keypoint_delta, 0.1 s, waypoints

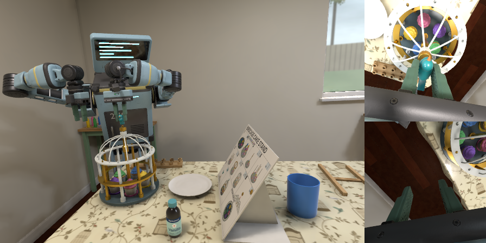R -485 128 894, 0 100 1, 88 0 -47, 46. L -275 130 831, 0 100 -1, -100 0 -2, 22. Base. Camera 470, -1 19 98, 100 6 0

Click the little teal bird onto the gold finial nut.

R501500500 L500502500522501501478501500 B500500500
